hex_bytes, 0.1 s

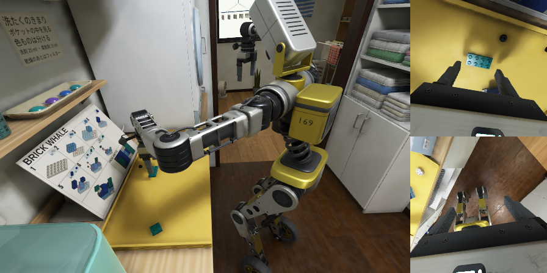R 193 280 1002, 0 100 0, 67 0 74, 110. L -251 513 621, 0 100 0, -3 0 100, 77. Base. Camera 571, -3 53 84, 100 6 0

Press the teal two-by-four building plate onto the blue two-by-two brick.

80080080080080080000080180B7FB8008008004BF800800800
